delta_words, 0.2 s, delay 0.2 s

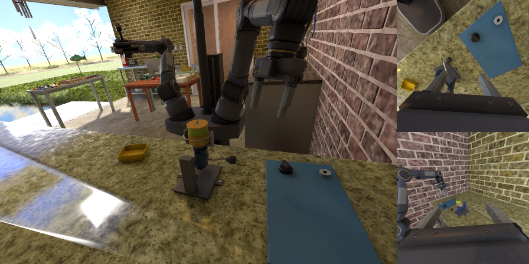R -308 -7 879, 47 9 -88, -88 -4 -48, 110. L 160 173 445, -23 97 -10, 50 3 -86, 78. Base. Camera 385, -5 45 89, 99 11 0

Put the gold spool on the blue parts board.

R right 0 L left 96 up 15 away 12 tipnear 4 cw 3 tipleft 6 B500500500
